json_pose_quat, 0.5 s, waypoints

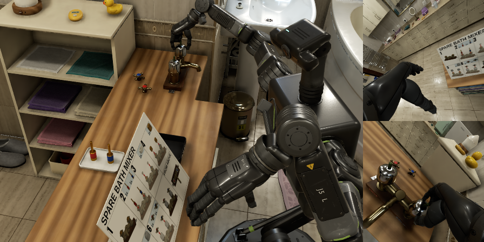R 297 -751 916, 0 0 -100, 100 -10 0, 31, tips 15 12 125, 15 73 126, 7 43 74, -10 40 66, -22 40 59. L 406 392 1215, 0 0 -100, -100 0 0, 96, tips 15 12 123, 21 -106 124, 4 -106 125, -13 -107 122, -28 -104 102. Base. Camera 579 870 1838, -14 -76 -64, -99 16 2
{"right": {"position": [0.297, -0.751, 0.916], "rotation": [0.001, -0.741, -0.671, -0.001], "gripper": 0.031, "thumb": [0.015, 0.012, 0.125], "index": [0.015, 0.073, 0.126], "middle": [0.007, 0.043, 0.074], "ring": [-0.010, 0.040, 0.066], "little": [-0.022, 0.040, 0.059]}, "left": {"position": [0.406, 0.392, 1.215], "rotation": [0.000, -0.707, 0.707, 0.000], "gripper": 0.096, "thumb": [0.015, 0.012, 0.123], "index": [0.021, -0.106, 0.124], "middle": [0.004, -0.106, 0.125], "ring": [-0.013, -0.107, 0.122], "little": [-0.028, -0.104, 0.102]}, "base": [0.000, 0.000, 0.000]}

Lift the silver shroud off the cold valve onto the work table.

{"right": {"position": [0.296, -0.751, 0.938], "gripper": 0.015, "thumb": [0.016, 0.030, 0.123], "index": [0.017, 0.054, 0.122], "middle": [0.007, 0.043, 0.068], "ring": [-0.010, 0.040, 0.061], "little": [-0.021, 0.040, 0.055]}}
